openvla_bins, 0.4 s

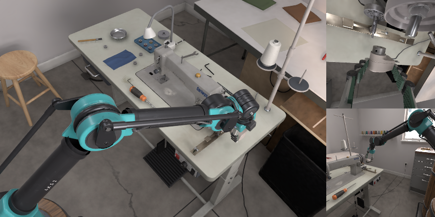R 322 98 1124, 22 44 87, 73 -67 15, 67. Camera 1017, 3 -64 -77

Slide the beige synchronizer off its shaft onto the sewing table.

123 156 155 128 128 128 119
